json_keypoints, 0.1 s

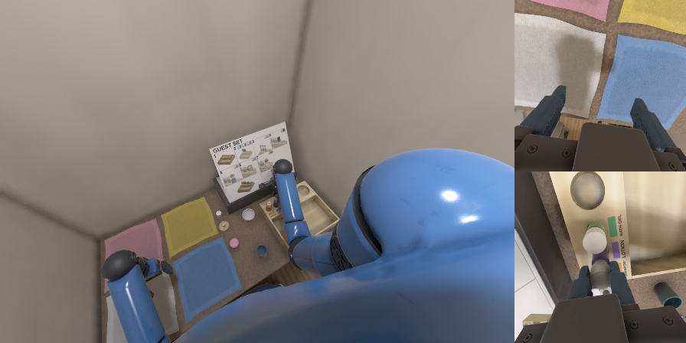R 455 -357 150, 0 0 -100, -100 -1 0, 28. L 377 237 163, 0 0 -100, 1 -100 0, 94. Base. Camera 97 -37 927, 55 -31 -78, -49 -87 0
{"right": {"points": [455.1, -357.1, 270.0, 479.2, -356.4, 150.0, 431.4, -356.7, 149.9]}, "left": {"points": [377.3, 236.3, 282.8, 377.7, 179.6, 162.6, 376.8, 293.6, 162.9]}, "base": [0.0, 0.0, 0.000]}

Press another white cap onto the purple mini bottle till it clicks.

{"right": {"points": [455.0, -357.5, 264.8, 465.4, -357.0, 144.9, 445.2, -357.1, 144.8]}, "left": {"points": [377.2, 236.3, 282.8, 377.6, 179.6, 162.7, 376.8, 293.6, 162.9]}, "base": [0.0, 0.1, 0.000]}
